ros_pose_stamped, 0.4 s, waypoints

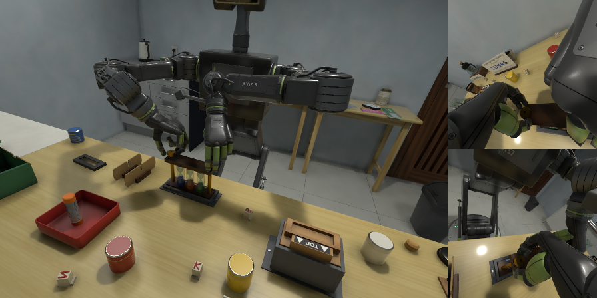R 424 -65 135, 0 0 -100, -70 71 0, 27, tips 15 26 125, 23 67 125, 6 68 125, -10 40 66, -21 39 60. L 427 71 133, -1 0 -100, -89 -46 1, 27, tips 15 -25 125, 24 -67 125, 6 -68 125, -10 -41 66, -22 -39 59. Base. Camera 912 279 466, -83 -29 -48, -37 93 7
right_pose: {position: {x: 0.4238, y: -0.0653, z: 0.1348}, orientation: {x: 0.379, y: -0.925, z: -0.002, w: 0.001}}
right_gripper: {position: 0.0266}
right_thumb: {thumb_x: 0.0154, thumb_y: 0.0260, thumb_z: 0.1246}
right_index: {index_x: 0.0234, index_y: 0.0675, index_z: 0.1250}
right_middle: {middle_x: 0.0065, middle_y: 0.0677, middle_z: 0.1253}
right_ring: {ring_x: -0.0098, ring_y: 0.0404, ring_z: 0.0659}
right_little: {little_x: -0.0214, little_y: 0.0391, little_z: 0.0597}
left_pose: {position: {x: 0.4270, y: 0.0709, z: 0.1328}, orientation: {x: 0.855, y: -0.519, z: -0.004, w: 0.003}}
left_gripper: {position: 0.0274}
left_thumb: {thumb_x: 0.0150, thumb_y: -0.0252, thumb_z: 0.1246}
left_index: {index_x: 0.0236, index_y: -0.0672, index_z: 0.1253}
left_middle: {middle_x: 0.0058, middle_y: -0.0678, middle_z: 0.1250}
left_ring: {ring_x: -0.0096, ring_y: -0.0406, ring_z: 0.0657}
left_little: {little_x: -0.0216, little_y: -0.0391, little_z: 0.0595}
base: {forward: 0.0000, left: 0.0000, turn_left: 0.000}

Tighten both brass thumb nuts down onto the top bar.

right_pose: {position: {x: 0.4254, y: -0.0646, z: 0.1347}, orientation: {x: 0.378, y: -0.926, z: -0.001, w: 0.001}}
right_gripper: {position: 0.0262}
right_thumb: {thumb_x: 0.0153, thumb_y: 0.0265, thumb_z: 0.1238}
right_index: {index_x: 0.0234, index_y: 0.0674, index_z: 0.1250}
right_middle: {middle_x: 0.0065, middle_y: 0.0676, middle_z: 0.1253}
right_ring: {ring_x: -0.0099, ring_y: 0.0404, ring_z: 0.0659}
right_little: {little_x: -0.0210, little_y: 0.0392, little_z: 0.0592}
left_pose: {position: {x: 0.4270, y: 0.0711, z: 0.1311}, orientation: {x: 0.854, y: -0.520, z: -0.005, w: 0.003}}
left_gripper: {position: 0.0253}
left_thumb: {thumb_x: 0.0150, thumb_y: -0.0272, thumb_z: 0.1246}
left_index: {index_x: 0.0236, index_y: -0.0680, index_z: 0.1253}
left_middle: {middle_x: 0.0058, middle_y: -0.0682, middle_z: 0.1250}
left_ring: {ring_x: -0.0097, ring_y: -0.0407, ring_z: 0.0651}
left_little: {little_x: -0.0212, little_y: -0.0391, little_z: 0.0597}
